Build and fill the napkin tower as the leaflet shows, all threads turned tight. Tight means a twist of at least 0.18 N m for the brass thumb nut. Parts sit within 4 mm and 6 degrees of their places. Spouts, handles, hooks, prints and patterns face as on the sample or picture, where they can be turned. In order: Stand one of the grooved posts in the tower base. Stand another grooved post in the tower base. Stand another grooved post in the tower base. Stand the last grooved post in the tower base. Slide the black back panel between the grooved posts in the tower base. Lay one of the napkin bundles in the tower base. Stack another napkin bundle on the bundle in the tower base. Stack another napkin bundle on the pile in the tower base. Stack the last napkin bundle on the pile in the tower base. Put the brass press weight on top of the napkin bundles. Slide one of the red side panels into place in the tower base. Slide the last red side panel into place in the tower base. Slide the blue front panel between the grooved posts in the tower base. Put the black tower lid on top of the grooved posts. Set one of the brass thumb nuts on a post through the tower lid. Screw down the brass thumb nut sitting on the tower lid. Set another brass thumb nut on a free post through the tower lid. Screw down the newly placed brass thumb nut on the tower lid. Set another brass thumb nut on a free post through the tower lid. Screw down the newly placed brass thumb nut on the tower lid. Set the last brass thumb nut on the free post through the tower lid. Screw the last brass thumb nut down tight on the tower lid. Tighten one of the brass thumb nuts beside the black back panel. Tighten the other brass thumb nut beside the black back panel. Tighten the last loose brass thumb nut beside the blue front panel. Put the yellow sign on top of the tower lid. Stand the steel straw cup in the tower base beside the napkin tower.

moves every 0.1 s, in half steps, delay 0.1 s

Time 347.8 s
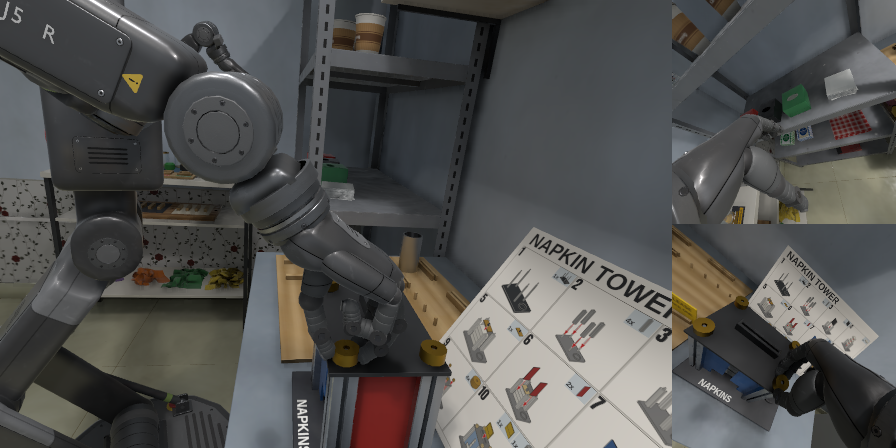C518 R509553323500600500599500511017t512530623i524561625m506564626r490540563l479539557e419466314 L420500570500600500411500453096t515512623i521394624m504394625r487393622l472396602e337499561

R502498499500540500500t506521492i498488495m500487494e542424540
R500500500500538500500t507524491i497487495m499486493r500500497l500500498e518470518
R499500498500544500500i497489496l500500498e488518490
R501498497500560500500t506522492m499485493r500501497l500500498
R500498496498574501500l500501498
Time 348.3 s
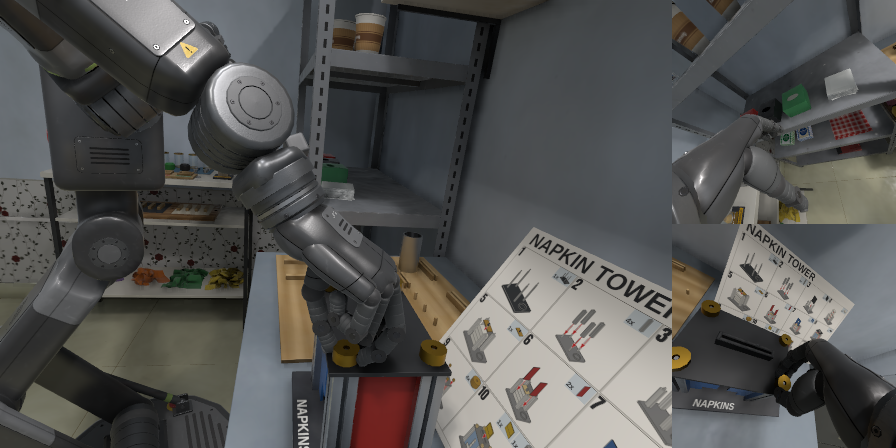C518 R510553324500600501598500478014t512532623i523559624m506565625r490540559l479540553e423459317 L420500570500600500411500453096t515512623i521394624m504394625r487393622l472396602e337499561

R501498493497578499500
R501498493497574499500t510521492i499492496m499482492r500501499l500501499
R498498492498572501500
R495498489499572503500t504519493i499494498m498478491r499501499l500501499
R491498491499568503500t498515494i499495499m497482494r499501499
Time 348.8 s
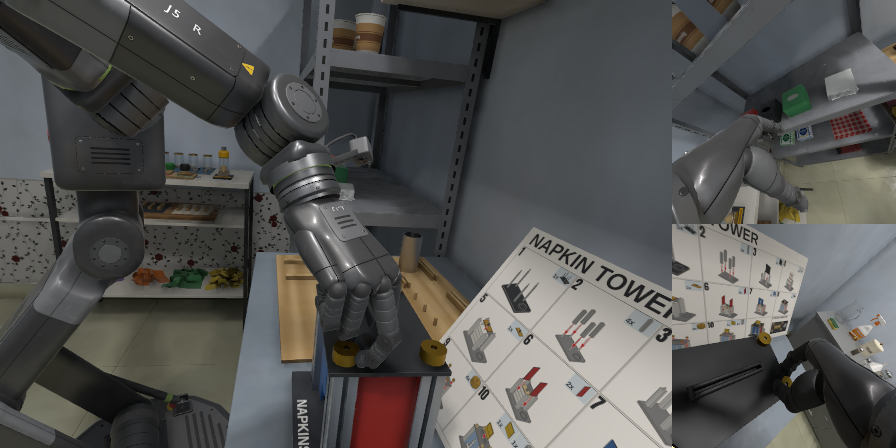C518 R512553325501600501562500421000t521545619i523552622m509565625r490542557l478541551e431470312 L421500570500600500412500453096t515512623i521394624m504394625r487393622l472396602e337499561

R488500493499564503500i499495499
R485500496499560503500t496510496i499491497m497483493r500501499
R483502497500550504500t496511496m499482493
R484504499498530505500t496512495i498489496
Rm498481492
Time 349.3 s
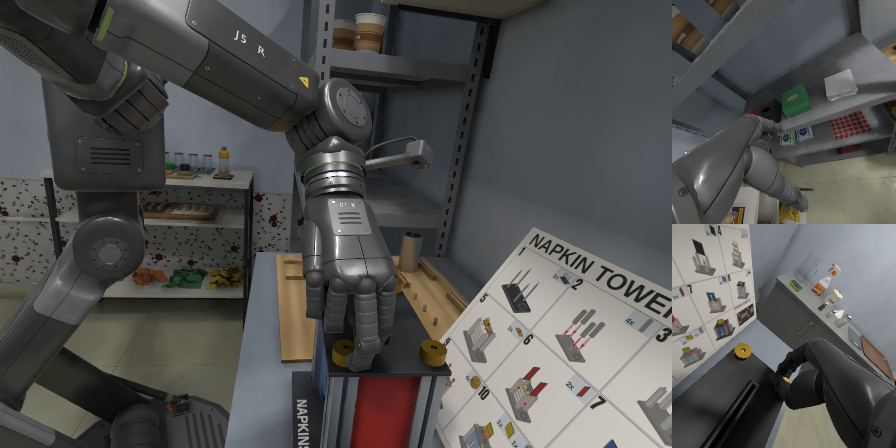C518 R512552323502600500522500403000t522546619i524553624m509564627r490543556l478542551e440475312 L421500569500600500411500454096t515512623i521394624m504394625r487393622l472396602e337499561

hold
Rt496513494i498490496
hold
R485504501t495509496i498493497m496483493r500500501l500500501
R485502501t494495502i500504500m497493496r500499502l501498503
R485502501502504504500t493480504i500514501m499504498r500498506l501497505
R483500502t493476505i500513501m499507498r500498509l500499504
